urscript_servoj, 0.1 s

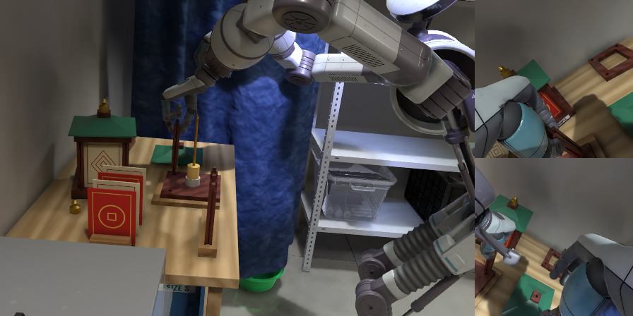R joints 105 23 -53 107 53 -101 48, 730 44 1131, 0 0 -100, 95 32 0, 55, tips 21 20 153, 30 96 155, 6 96 155. L joints -25 137 43 112 65 -60 96, 772 239 981, 0 0 -100, -93 -36 0, 3, tips 21 -41 153, 24 -74 155, 9 -55 79. Torso joints 406. Base. Camera 232 1475 1410, 25 -90 -35, -95 -30 10
servoj([1.8366, 0.3995, -0.9334, 1.8750, 0.9327, -1.7582, 0.8324]) # right
rq_move(138) # right
set_thumb([0.021, 0.020, 0.153]) # right
set_index([0.030, 0.096, 0.155]) # right
set_middle([0.006, 0.096, 0.155]) # right
servoj([-0.4449, 2.3945, 0.7586, 1.9468, 1.1374, -1.0417, 1.6822]) # left
rq_move(248) # left
set_thumb([0.021, -0.041, 0.153]) # left
set_index([0.024, -0.074, 0.155]) # left
set_middle([0.009, -0.055, 0.079]) # left
set_torso([0.406])
set_base([0.000, 0.000, 0.0000])

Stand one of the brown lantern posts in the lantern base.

servoj([1.8433, 0.3994, -0.9343, 1.8735, 0.9363, -1.7587, 0.8334]) # right
rq_move(137) # right
set_thumb([0.022, 0.021, 0.153]) # right
servoj([-0.4575, 2.3937, 0.7848, 1.9375, 1.1557, -1.0765, 1.6724]) # left
rq_move(254) # left
set_thumb([0.022, -0.050, 0.150]) # left
set_index([0.026, -0.065, 0.152]) # left
set_torso([0.404])
set_base([0.000, 0.000, 0.0001])
